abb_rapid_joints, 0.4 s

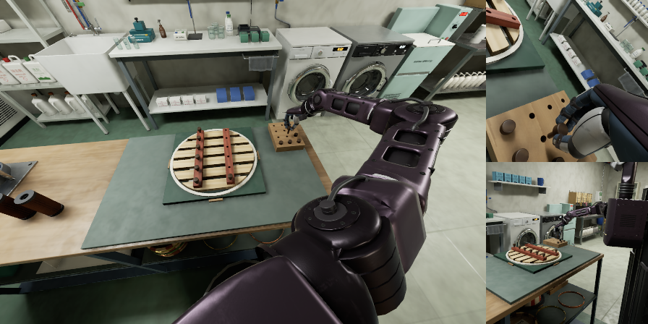R joints 47 91 -65 76 104 -37 -15, 426 -563 105, 0 0 -100, 100 -10 0, 10, tips 12 26 104, 21 50 105, 5 49 104, -9 34 52, -17 33 47. Torso joints 636. Base. Head -38 52. Camera 109 -51 570, 49 -38 -78, -62 -78 0
MoveAbsJ [46.9,90.5,-64.8,76.1,104.3,-36.5,-15.3], vmax, fine, tool0;
g_MoveTo 10.3;
Set_thumb [12.4,26.5,104.0];
Set_index [20.8,49.6,105.3];
Set_middle [4.7,49.3,104.5];
Set_ring [-8.5,34.2,52.2];
Set_little [-17.4,32.8,47.0];
Set_torso [635.6];
Set_base [0.0,0.0,0.0];
Set_head [-38.3,51.5];

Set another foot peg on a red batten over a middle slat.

MoveAbsJ [47.2,94.2,-62.3,93.5,95.3,-38.1,-5.7], vmax, fine, tool0;
g_MoveTo 0.0;
Set_thumb [14.3,39.6,100.0];
Set_index [19.1,42.0,102.5];
Set_middle [4.5,44.2,102.3];
Set_ring [-8.5,34.2,49.0];
Set_little [-17.5,33.3,43.8];
Set_base [0.0,0.2,0.0];
